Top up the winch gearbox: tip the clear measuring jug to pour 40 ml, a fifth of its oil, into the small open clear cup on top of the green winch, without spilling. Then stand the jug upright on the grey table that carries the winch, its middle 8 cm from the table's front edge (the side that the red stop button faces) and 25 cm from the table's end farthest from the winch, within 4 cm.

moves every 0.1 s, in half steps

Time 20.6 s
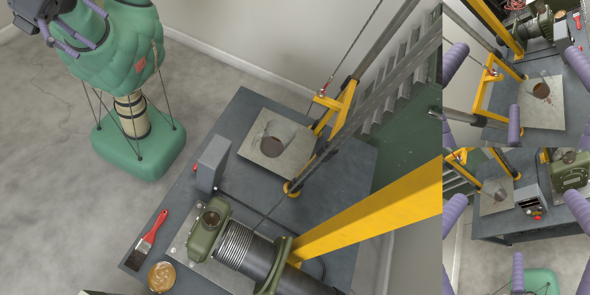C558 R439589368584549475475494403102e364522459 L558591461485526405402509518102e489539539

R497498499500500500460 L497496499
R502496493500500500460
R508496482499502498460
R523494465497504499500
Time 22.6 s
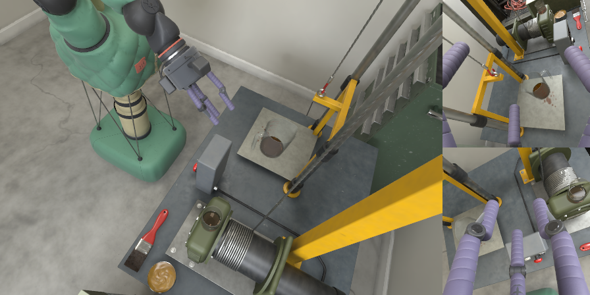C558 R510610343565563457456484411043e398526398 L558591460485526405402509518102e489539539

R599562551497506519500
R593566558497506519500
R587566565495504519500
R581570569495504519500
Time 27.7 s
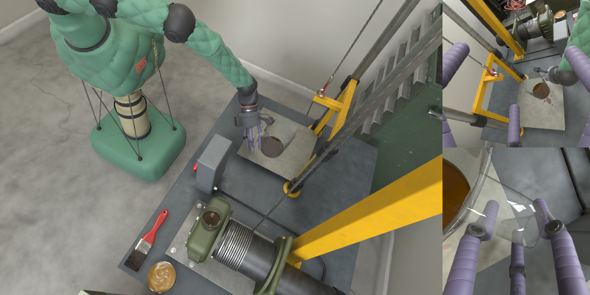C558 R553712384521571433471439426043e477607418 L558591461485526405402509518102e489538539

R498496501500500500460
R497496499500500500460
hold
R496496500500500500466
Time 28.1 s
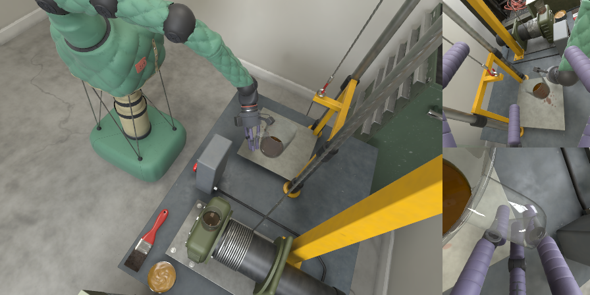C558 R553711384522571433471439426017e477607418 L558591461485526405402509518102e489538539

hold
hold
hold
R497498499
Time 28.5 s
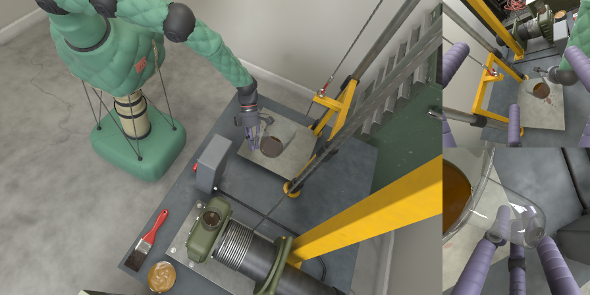C558 R553711384522571433470439426016e477606418 L558591461485526405402509518102e489538539

hold
hold
hold
hold
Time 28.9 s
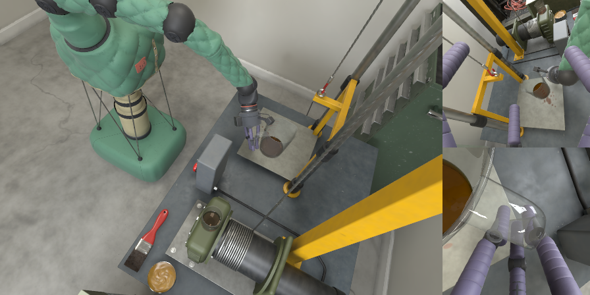C558 R553711384522571433470439426016e477606418 L558590461485526405402509518102e489538539

R496486500
R494472500
R491450504
R485428506
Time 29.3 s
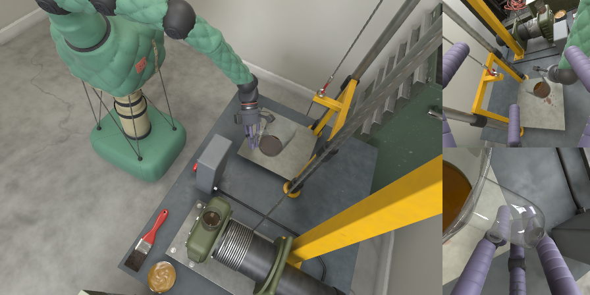C558 R552707384521571433472438427016e477604418 L558591461485526405402509518102e489538539

R473408513
R459404520 L496496500
R454410524
R453426523
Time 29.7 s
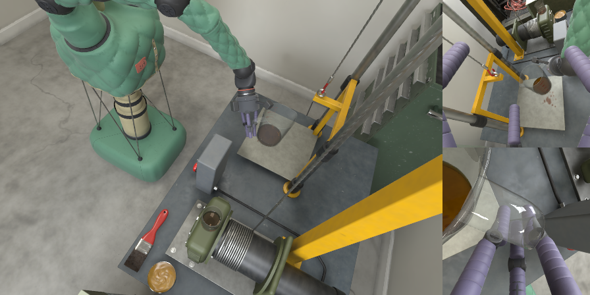C558 R546692388521571433472438426016e474587418 L558590461485526405402509518102e489538539

R462446517
R472462511
R483478507
hold
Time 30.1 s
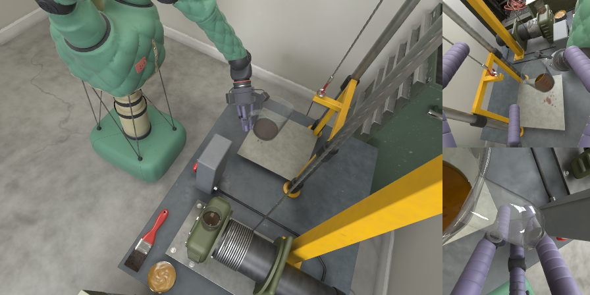C558 R542687390521571433472438426016e471578418 L558591461485526405402509518102e489538539

hold
R498494501500500496500
hold
hold
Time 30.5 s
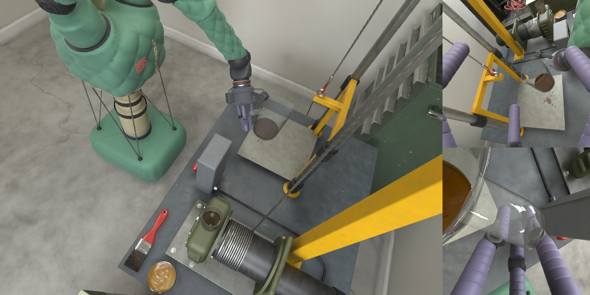C558 R542687390521571433471439427016e471578418 L558591461485526405402509518102e489538539

R497496499
R497494499
R494482496
R491466493501500497500
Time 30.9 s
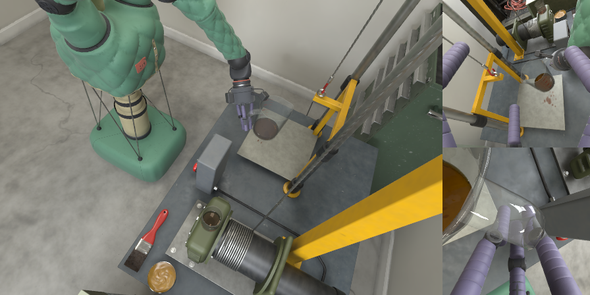C558 R541686390521571433471439427016e471578418 L558591461485526405402509518102e489538539

R482444488
R474426482
R465404475500500496500
R455390466e449410473
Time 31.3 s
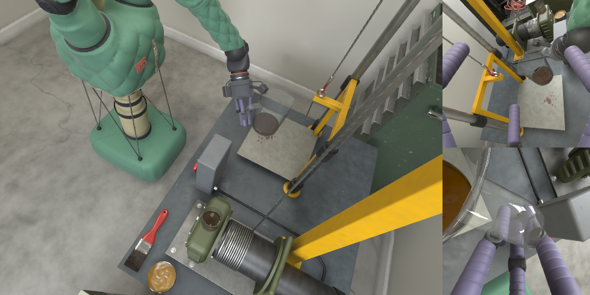C558 R537673387523571433471439426016e465568415 L558591461485526405402509518102e489538539

R445384459501500497500e440404468
R438388451
R431394443501500502500
R425402435501498502500
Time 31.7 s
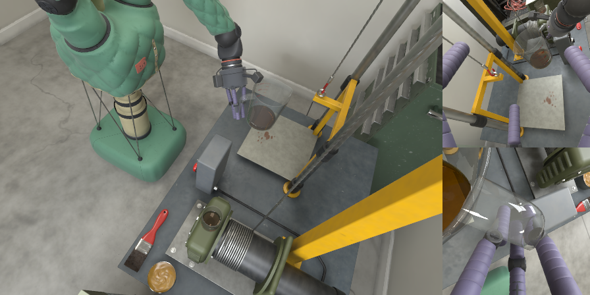C558 R527655378523571433472439426016e453551410 L558591461485526405402509518102e489539539

R418412427499498503500
R412424423499498503500
R407438416500500504500
R405450415498498505500
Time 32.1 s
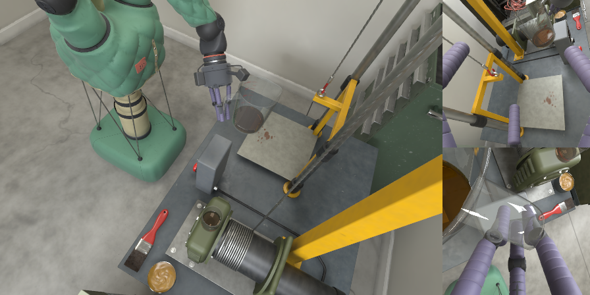C558 R514643367522571433475438426016e437539403 L558591461485526405402509518102e489539539

R403462411498498507500
R400470410497498508500
R403476405497498508500
R404478402497498510500
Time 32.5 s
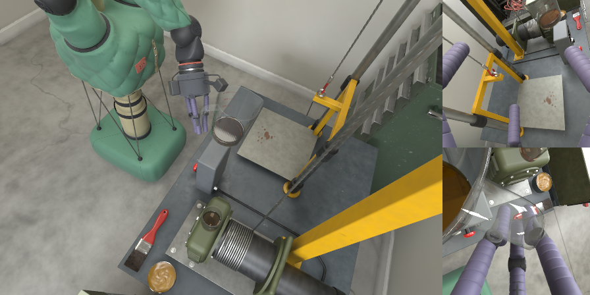C558 R495638349519571432480436426016e422534397 L558590461485526405402509518102e489539539

R408478401496498512500
R412478397494498513500
R418478395493498516500
R422478389494496517500
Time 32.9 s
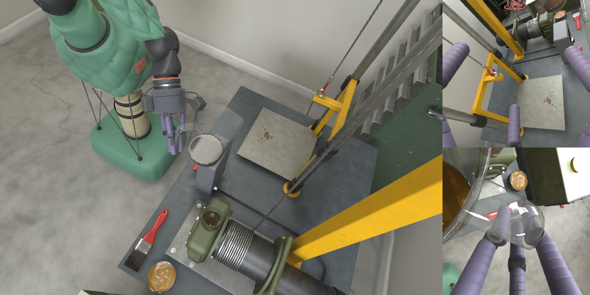C558 R482635333514571431486432428016e411532392 L558590461485526405402509518102e489539539

R430478386493496522500
R436478381491496525500
R448480378488496528500
R458480377486496531500
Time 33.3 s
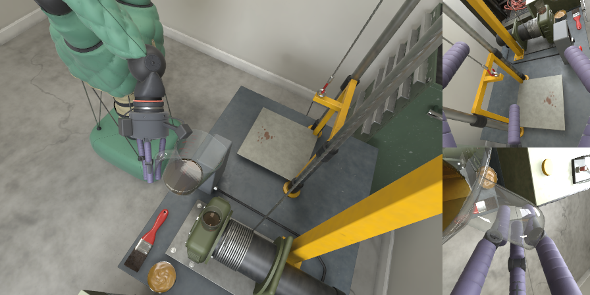C558 R470632310504568427501427432016e407534387 L558590460485526405402509518102e489539539

R469480381486494536500
R481482390485496538500
R492484409484496541500
R503486426484496541500
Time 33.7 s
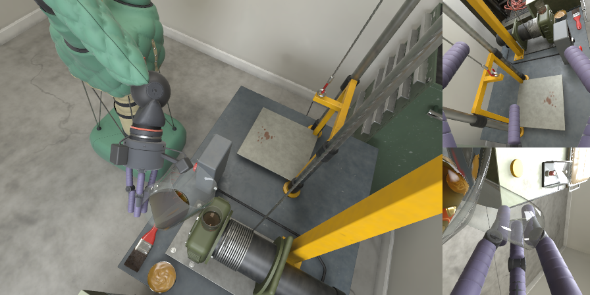C558 R467630291490561421521424439016e412541380 L557590460485526405402509518102e489539539

R512488444483496539500
R517490457482498537500
R523492472485498534500
R523494482486498529500
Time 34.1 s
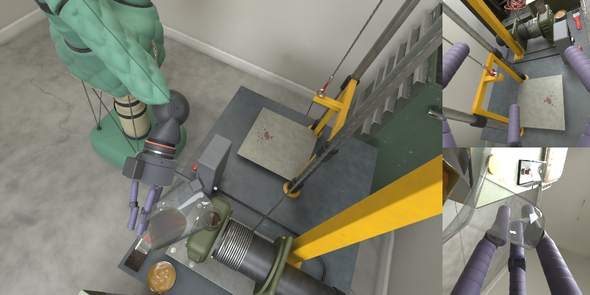C558 R470629283478550416539426446016e421549376 L558590460485526405402509518102e489539539

R522496491490498523500
R520498496490500519500
R514498499494500513500
R511498500495500510500
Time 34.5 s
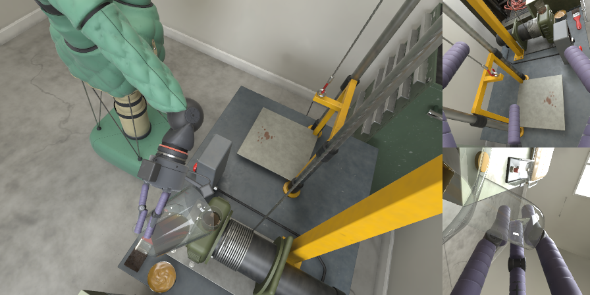C558 R473630282473542414548428450016e427555374 L558591460485526405402509518102e489539539

hold
hold
hold
hold
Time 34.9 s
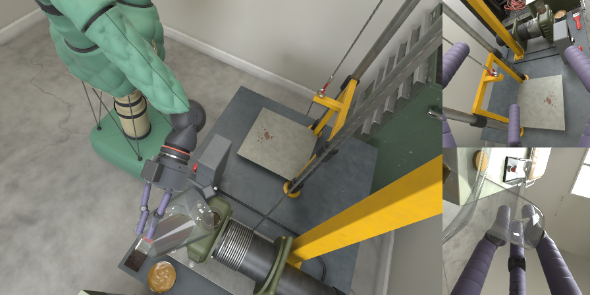C558 R474630282473541413550429451016e428556374 L557590460485526405402509518102e489539539

hold
R497494503
R498494505
hold
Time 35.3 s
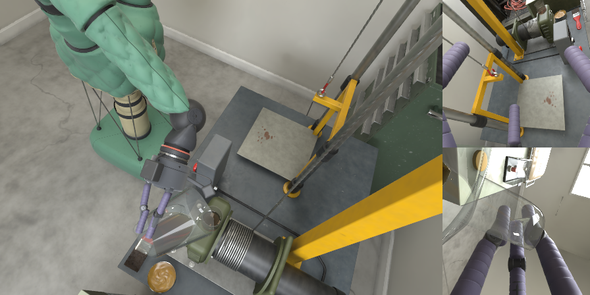C558 R474630282473541413550429450016e428556374 L558590460485526405402509518102e489539539

hold
hold
hold
hold
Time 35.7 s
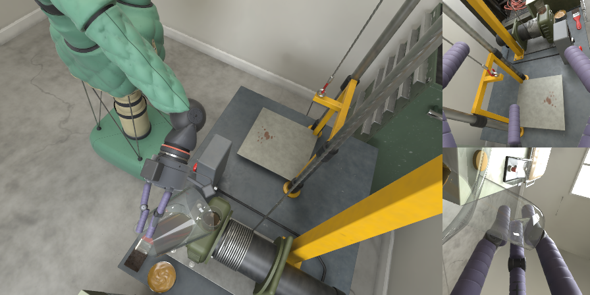C558 R474630282473541413550429450016e428556374 L558590460485526405402509518102e489539539

hold
hold
hold
R501492502499500503500
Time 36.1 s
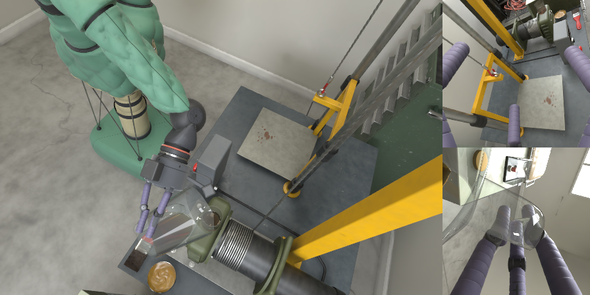C558 R474630282473541413550429450016e428556374 L558590460485526405402509518102e489539539

R503488503498500505500
R508482505495500510500
R512476508494500513500
R517472511493500516500
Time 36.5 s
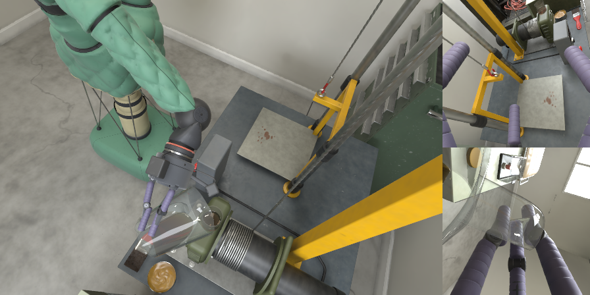C558 R475627282470537412554431452016e430557375 L558590460485526405402509518102e489539539

R519472510491500516500
R517474511491500516500
R515476511493500516500
R514478509494500513500
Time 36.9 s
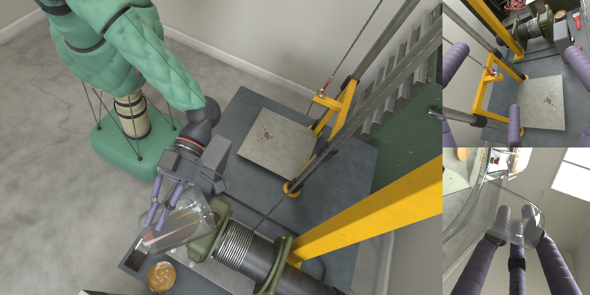C558 R478624284467530411560434455016e434558376 L558591460485526405402509518102e489539539

R511482506495500510500
R506486504497500508500
R504490505
R501492504499500503500
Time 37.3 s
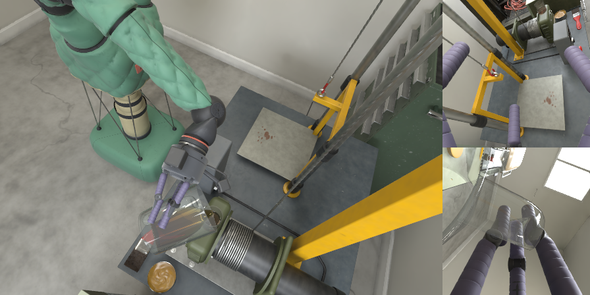C558 R480622285465527410564437456016e436560376 L558590460485526405402509518102e489539539

hold
hold
hold
hold
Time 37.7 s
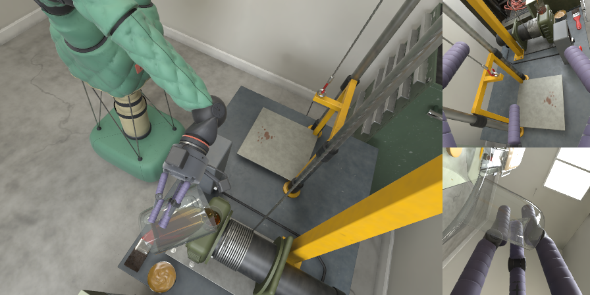C558 R481622285465526410564437457016e436560376 L558590460485526405402509518102e489539539

hold
hold
hold
hold
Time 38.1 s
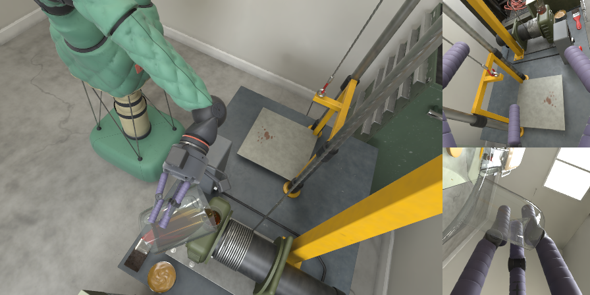C558 R481622285465526410564437457016e436560376 L558590460485526405402509518102e489539539

hold
hold
hold
R499494503
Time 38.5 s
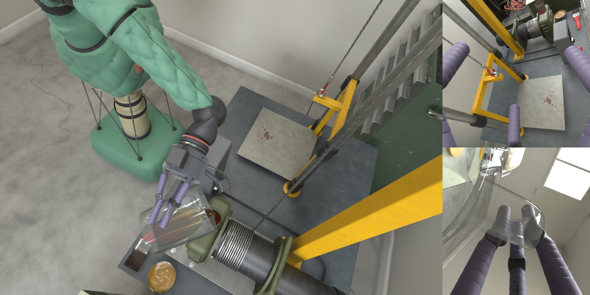C558 R481622285465526410564437457016e436560376 L558590460485526405402509518102e489539539

hold
R501492502
R501492502499500503500
hold
